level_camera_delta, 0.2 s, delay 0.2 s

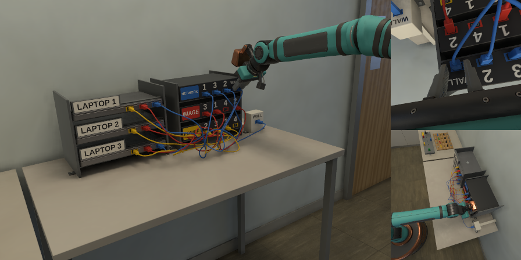R 168 244 1361, -39 65 65, -85 1 -52, 28. Camera 471, -1 30 96, 100 5 0

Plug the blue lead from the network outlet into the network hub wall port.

R509472471500500500532
